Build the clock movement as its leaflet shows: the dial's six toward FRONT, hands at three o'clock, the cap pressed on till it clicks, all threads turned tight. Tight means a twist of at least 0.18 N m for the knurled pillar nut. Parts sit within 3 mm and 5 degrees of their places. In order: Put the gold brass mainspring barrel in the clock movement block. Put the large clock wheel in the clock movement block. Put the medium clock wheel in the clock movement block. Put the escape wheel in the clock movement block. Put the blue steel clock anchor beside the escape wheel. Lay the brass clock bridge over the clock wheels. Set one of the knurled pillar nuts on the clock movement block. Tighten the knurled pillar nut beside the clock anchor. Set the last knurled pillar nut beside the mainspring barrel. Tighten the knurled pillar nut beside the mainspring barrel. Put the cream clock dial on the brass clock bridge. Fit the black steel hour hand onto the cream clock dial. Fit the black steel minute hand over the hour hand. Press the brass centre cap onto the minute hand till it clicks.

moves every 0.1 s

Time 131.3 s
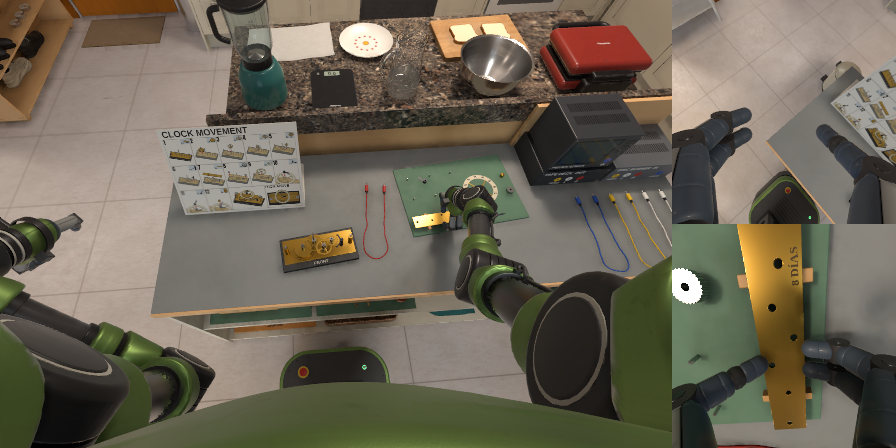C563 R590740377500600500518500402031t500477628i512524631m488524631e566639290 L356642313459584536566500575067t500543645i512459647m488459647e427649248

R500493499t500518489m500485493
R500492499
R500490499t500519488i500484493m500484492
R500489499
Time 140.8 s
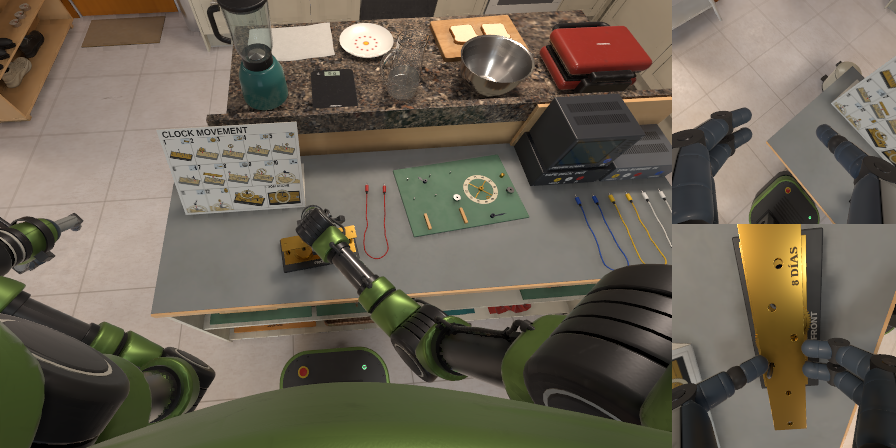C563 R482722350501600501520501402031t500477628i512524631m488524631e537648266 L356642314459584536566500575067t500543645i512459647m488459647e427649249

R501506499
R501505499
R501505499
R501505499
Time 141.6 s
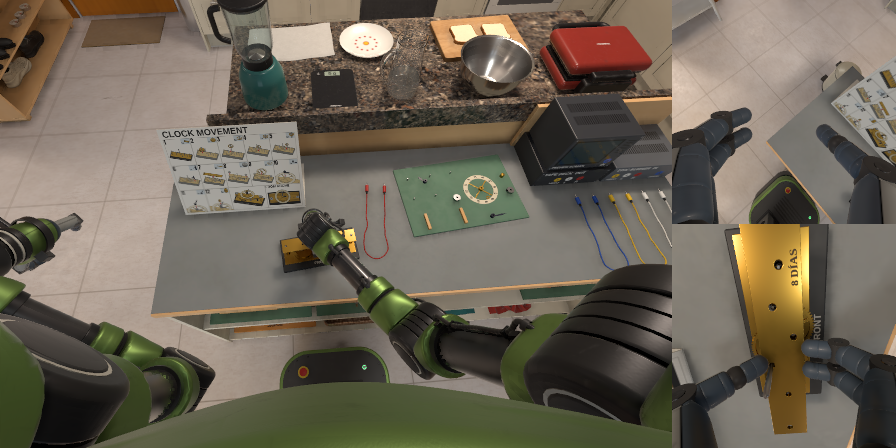C563 R482727350501600501519501402031t500477628i512524632m488524631e536647267 L356642314459584536566500575067t500543645i512459647m488459647e427649249

R501504499
R501503499500500500500
R501502499
hold
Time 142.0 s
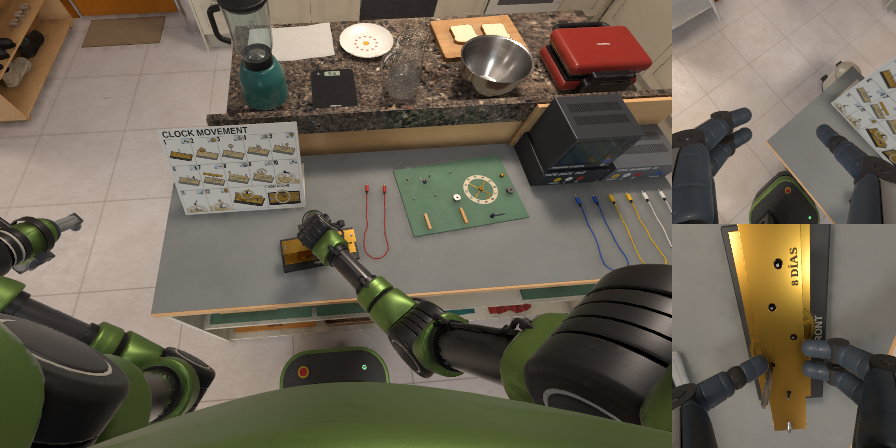C563 R482729350501600501519500402031t500477628i512524632m488524632e536647267 L356642314459584536566500575067t500543645i512459647m488459647e427649249

hold
R501500499t500515491i500487494m500487494
Rt500506497i500495498m500495498
Rt500499500i500501500m500501500
Rt500498500i500502500m500502500
Rt500496500i500504500m500504500
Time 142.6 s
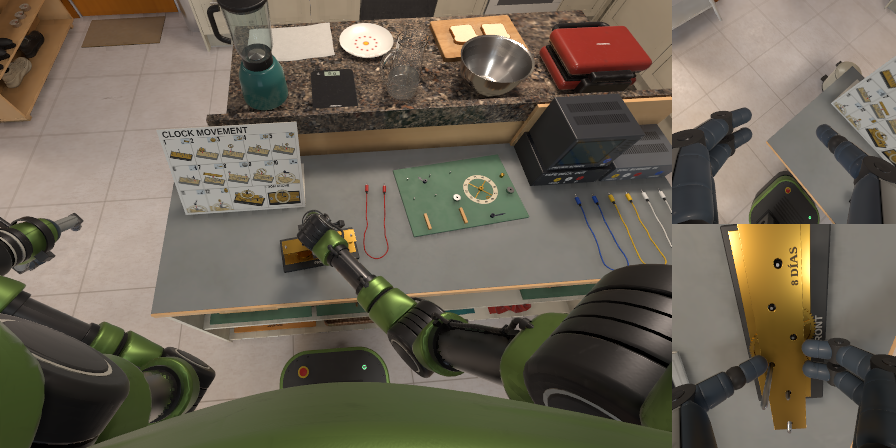C563 R482729350501600501519500402032t500476628i512525631m488525632e536647268 L356642314459584536566500575067t500543645i512459647m488459647e427649249

Rt500495500i500505500m500505500
Rt500493501i500507500m500507500
Rt500494501i500505499m500505499
Ri500503499
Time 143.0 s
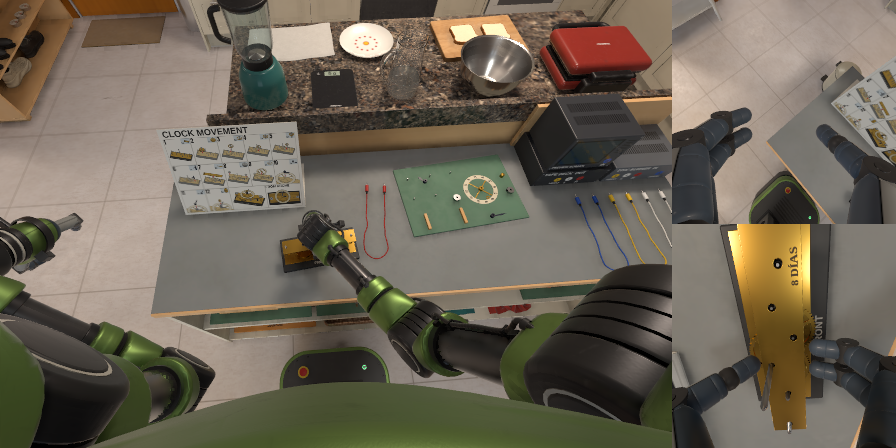C563 R482729350501600501519500402045t500470629i512531631m488531632e536647268 L356642314459584536566500575067t500543645i512459647m488459647e427649249

hold
R501498499
R501490499
R501479499
R501465500
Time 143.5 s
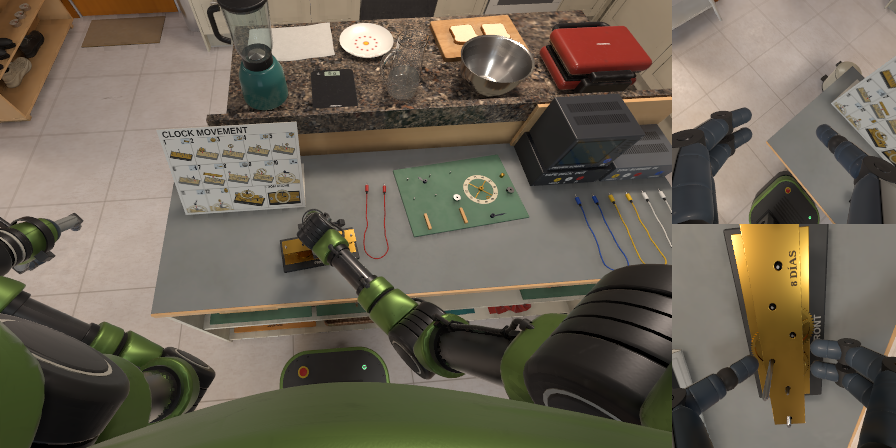C563 R482726350501600501519501402048t500468629i512532631m488532631e537647267 L356642314459584536566500575067t500543645i512459647m488459647e427649249

R504457500501501501500
R517460504509505503500
R533469509517510504500
R550480516520513505500
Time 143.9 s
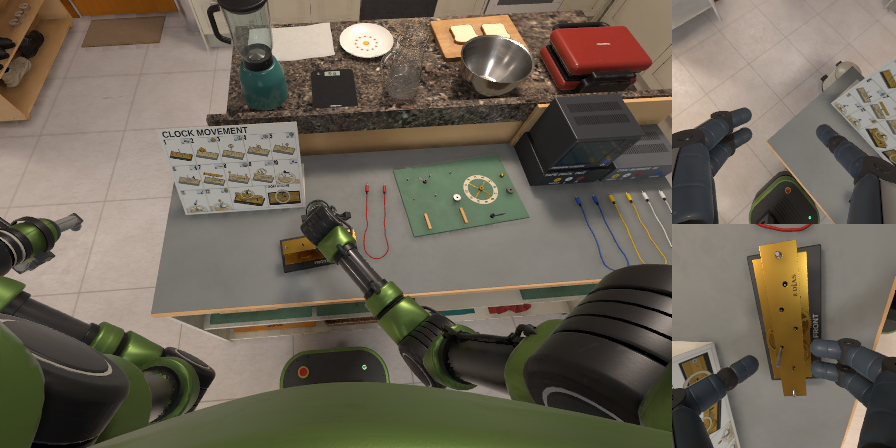C563 R487713352498599510514510401048t500468629i512532631m488532631e542649260 L357642314459584536566500575067t500543645i512459647m488459647e427649249

R560488521520513505500
R566494524517512504500
R568496524515511503500
R568497525513511502500
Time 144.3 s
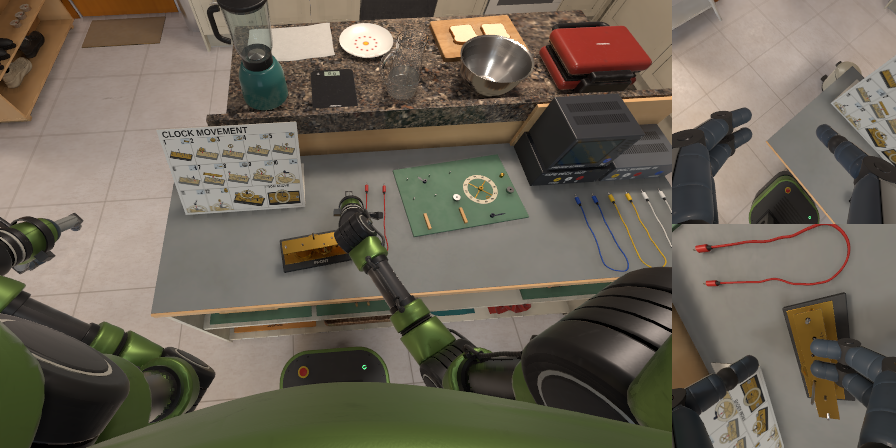C563 R508710361496595531498531405048t500468629i512532631m488532631e549650251 L356642314459584536566500575067t500543645i512459647m488459647e427649249

R568498525511511502500
R568498525508511501500
R568498525506511501500
R568498525503511501500
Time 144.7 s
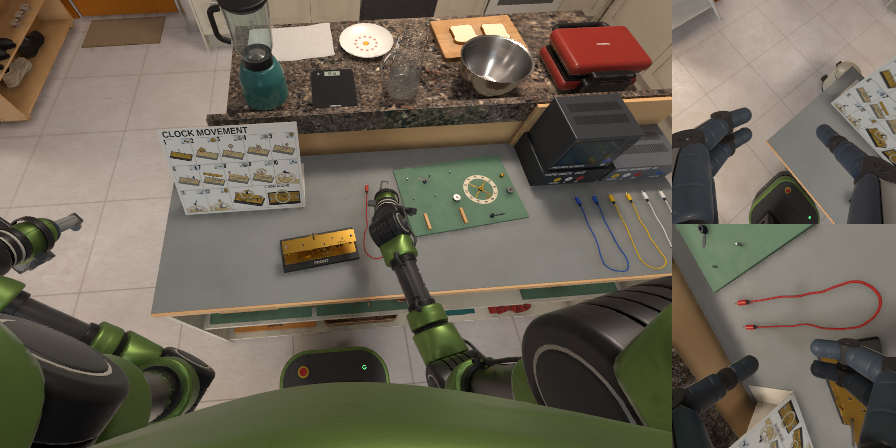C563 R529709369498591541486540409048t500468629i512532631m488532631e550650248 L356642314459584536566500575067t500543645i512459647m488459647e427649249

R568498526501511501500
R569498527499511501500
R569498526498511501500
R568497526496511502500
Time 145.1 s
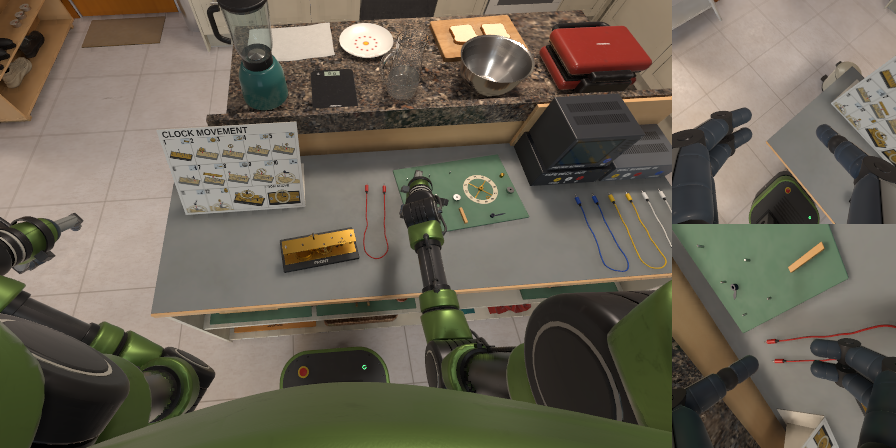C563 R556708379502591541472540413048t500468629i512532631m488532631e550650256 L356642314459584536566500575067t500543645i512459647m488459647e427649249

R568497527493511502500
R568497527491511502500
R568497527488511502500
R567498526486511503500
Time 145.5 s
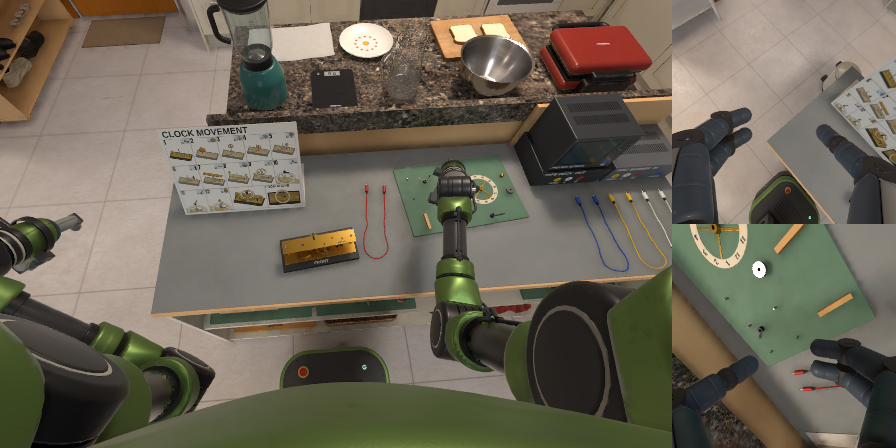C563 R580708389504595531459529413048t500468629i512532631m488532631e554647272 L356642314459584536566500575067t500543645i512459647m488459647e427649249

R564500526484511503500
R556503523483511504500
R546505519483511504500
R530506512486509503500
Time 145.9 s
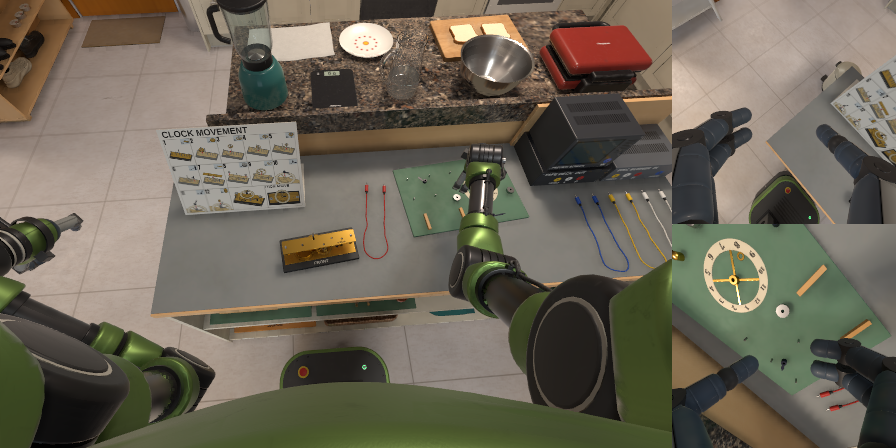C563 R600709397501599510447509416048t500468629i512532631m488532631e564637295 L356642314459584536566500575067t500543645i512459647m488459647e427649248

R516507505489507502500
hold
R501501499497502500500
hold
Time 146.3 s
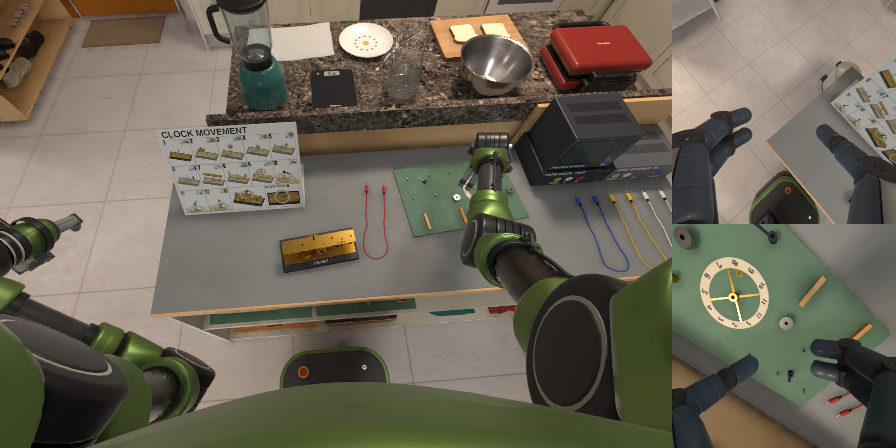C563 R604712398500600500442500419048t500468629i512532631m488532631e568630305 L356642313459584536566500575067t500543645i512459647m488459647e427649248

R500499499
hold
hold
R500503499e500503501 L500504499e499504501
R500510499e500511501 L500511499e500512501
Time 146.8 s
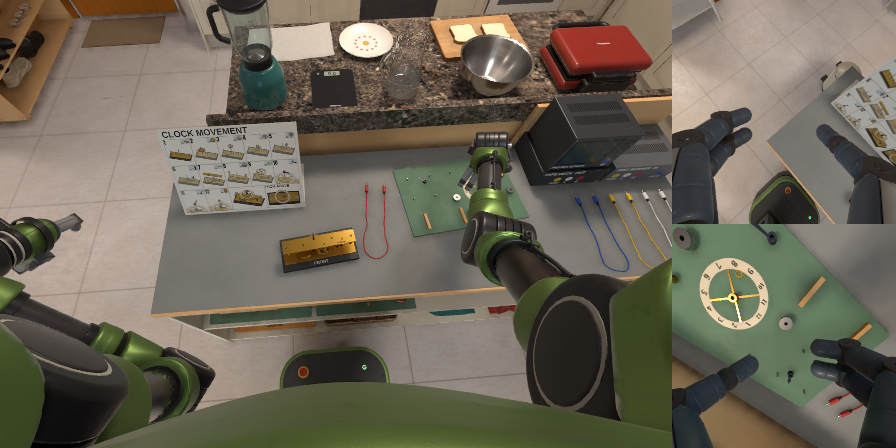C563 R605712398500600500441500419048t500468629i512532631m488532631e568629305 L356642313459584536566500575067t500543645i512459647m488459647e427649248

R500520499e500519502 L500520498e500520500
R500527499e501522503 L500527499e502525500
R500531499e501522504 L500531499e503526499
R500528499e501523503 L500529499e502526499
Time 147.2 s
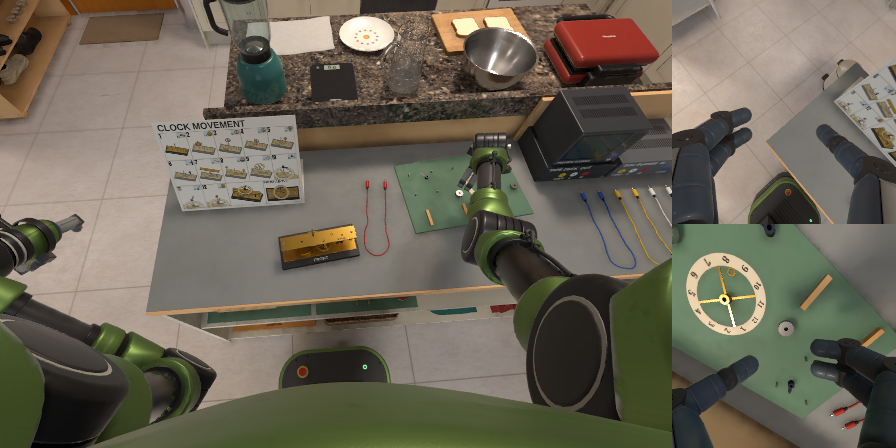C563 R605713398500600500441500419048t500468629i512532631m488532631e569629306 L356643313459584536566500575067t500543645i512459647m488459647e428649248

R500526499e500524502 L500527499e501526500
R500524499e500525501 L500525498e500526500
R500524498e500525501 L500525498e500526501
R500524499e500524501 L500524499e500525501
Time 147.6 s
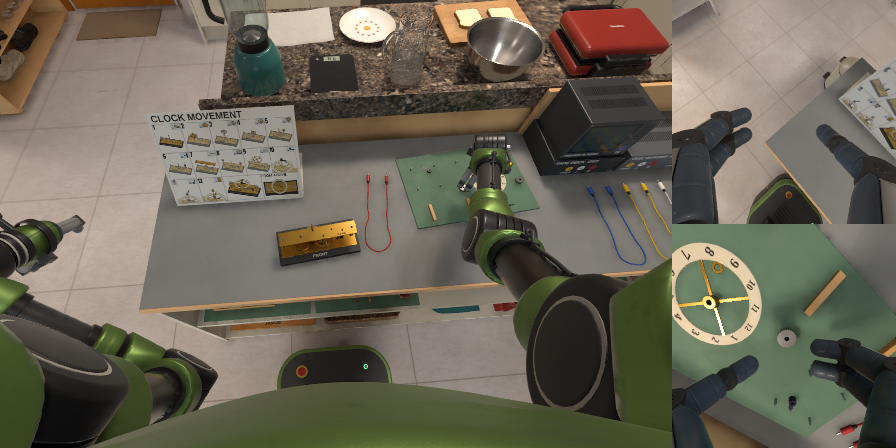C563 R605713398500600500441500419048t500468629i512532631m488532631e568629306 L356644313459584536566500575067t500543645i512459647m488459647e428649248

R500521499e500525500 L500521499e498525502
R500515499e499523499 L500515499e495521503
hold
hold
